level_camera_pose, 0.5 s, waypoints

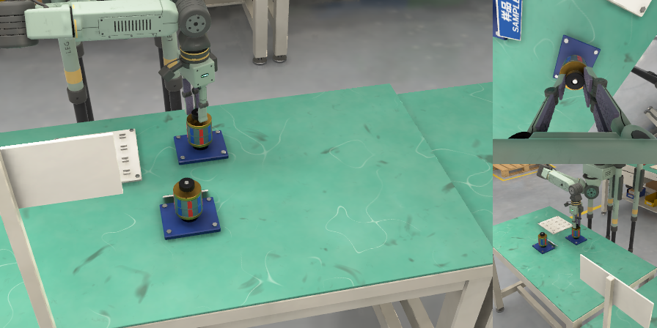R -115 967 1276, 0 100 0, -51 0 86, 30. Base. Camera 1088, 0 67 75, 100 0 0
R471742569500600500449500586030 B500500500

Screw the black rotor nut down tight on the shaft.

R471742569500600500453500588045
